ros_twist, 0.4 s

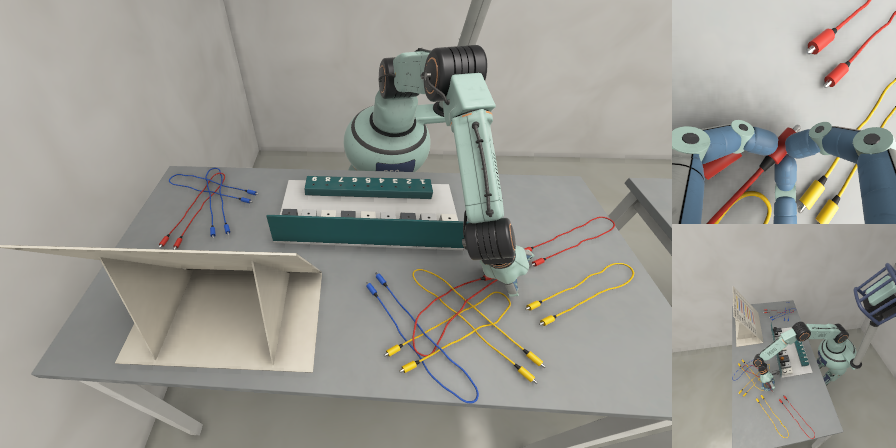R 573 152 24, -16 57 -81, 72 63 30, 10, tips 0 -14 132, 9 5 130, -12 9 133. Base. Camera 950 -306 688, -67 6 -74, 11 99 -2

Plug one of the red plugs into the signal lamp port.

twist: {linear: {x: 0.000, y: 0.001, z: 0.056}, angular: {x: 0.00, y: 0.00, z: 0.00}}
gripper: {position: 0.000}
thumb: {thumb_x: 0.000, thumb_y: 0.000, thumb_z: 0.000}
index: {index_x: 0.000, index_y: 0.000, index_z: 0.000}
middle: {middle_x: 0.000, middle_y: 0.000, middle_z: 0.000}
cmd_vel: {linear: {x: 0.000, y: 0.000}, angular: {z: 0.000}}
